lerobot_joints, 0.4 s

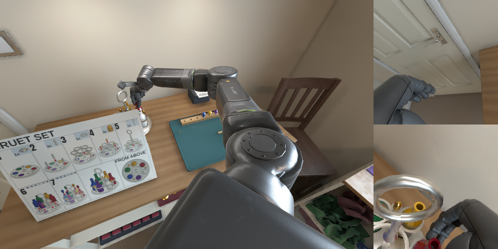R joints 77 58 -84 77 64 -49 47, 609 -399 113, 5 15 -99, 96 -29 0, 13, tips 15 31 124, 23 59 125, 6 59 125, -10 43 55, -22 42 51. L joints 97 29 -46 78 56 -108 33, 566 210 458, 0 0 -100, -100 0 0, 96, tips 15 12 123, 21 -106 124, 4 -106 125, -13 -107 122, -28 -104 102. Torso joints 312. Base. Head -54 46. Camera 53 -66 603, 39 -56 -73, -81 -59 2
{"right_j1.pos": 77.2, "right_j2.pos": 57.7, "right_j3.pos": -83.9, "right_j4.pos": 76.7, "right_j5.pos": 64.2, "right_j6.pos": -48.5, "right_j7.pos": 47.3, "right_grip.pos": 14, "right_thumb_x.pos": 15.0, "right_thumb_y.pos": 31.1, "right_thumb_z.pos": 124.2, "right_index_x.pos": 23.4, "right_index_y.pos": 59.4, "right_index_z.pos": 125.2, "right_middle_x.pos": 6.2, "right_middle_y.pos": 59.4, "right_middle_z.pos": 125.2, "right_ring_x.pos": -10.2, "right_ring_y.pos": 43.3, "right_ring_z.pos": 55.4, "right_little_x.pos": -21.9, "right_little_y.pos": 42.0, "right_little_z.pos": 50.6, "left_j1.pos": 97.2, "left_j2.pos": 29.0, "left_j3.pos": -45.8, "left_j4.pos": 78.2, "left_j5.pos": 56.2, "left_j6.pos": -108.3, "left_j7.pos": 32.8, "left_grip.pos": 100, "left_thumb_x.pos": 15.1, "left_thumb_y.pos": 12.0, "left_thumb_z.pos": 123.1, "left_index_x.pos": 21.1, "left_index_y.pos": -105.6, "left_index_z.pos": 124.2, "left_middle_x.pos": 4.0, "left_middle_y.pos": -106.2, "left_middle_z.pos": 125.3, "left_ring_x.pos": -12.5, "left_ring_y.pos": -106.9, "left_ring_z.pos": 121.5, "left_little_x.pos": -28.1, "left_little_y.pos": -104.4, "left_little_z.pos": 102.2, "t1.pos": 312.0, "forward.pos": 0.0, "left.pos": 0.0, "turn_left.pos": 0.0, "pan.pos": -54.0, "tilt.pos": 46.2}

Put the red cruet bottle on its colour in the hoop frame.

{"right_j1.pos": 77.1, "right_j2.pos": 57.7, "right_j3.pos": -83.7, "right_j4.pos": 76.0, "right_j5.pos": 65.6, "right_j6.pos": -48.0, "right_j7.pos": 44.9, "right_grip.pos": 15, "right_thumb_x.pos": 14.9, "right_thumb_y.pos": 29.9, "right_thumb_z.pos": 124.3, "right_index_x.pos": 23.6, "right_index_y.pos": 60.6, "right_index_z.pos": 125.2, "right_middle_x.pos": 6.2, "right_middle_y.pos": 60.4, "right_middle_z.pos": 125.2, "right_ring_x.pos": -10.5, "right_ring_y.pos": 42.8, "right_ring_z.pos": 55.7, "right_little_x.pos": -21.5, "right_little_y.pos": 41.8, "right_little_z.pos": 51.1, "left_j1.pos": 97.3, "left_j2.pos": 29.0, "left_j3.pos": -45.8, "left_j4.pos": 78.1, "left_j5.pos": 56.2, "left_j6.pos": -108.3, "left_j7.pos": 32.8, "left_grip.pos": 100, "left_thumb_x.pos": 15.1, "left_thumb_y.pos": 12.0, "left_thumb_z.pos": 123.1, "left_index_x.pos": 21.1, "left_index_y.pos": -105.6, "left_index_z.pos": 124.2, "left_middle_x.pos": 4.0, "left_middle_y.pos": -106.2, "left_middle_z.pos": 125.3, "left_ring_x.pos": -12.5, "left_ring_y.pos": -106.9, "left_ring_z.pos": 121.5, "left_little_x.pos": -28.1, "left_little_y.pos": -104.4, "left_little_z.pos": 102.2, "t1.pos": 312.0, "forward.pos": 0.0, "left.pos": 0.1, "turn_left.pos": 0.0, "pan.pos": -54.0, "tilt.pos": 46.2}
